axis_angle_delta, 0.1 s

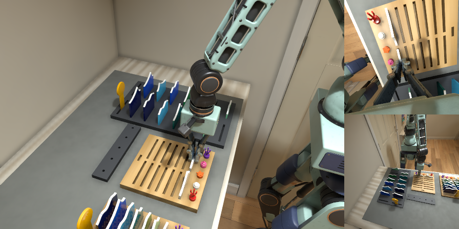R 406 160 57, 0 0 -100, 100 1 0, 5. Base. Camera 308 710 688, 23 -72 -65, -94 -34 4

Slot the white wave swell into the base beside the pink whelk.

position: 0.0 0.0 -0.1; gripper: 1.5
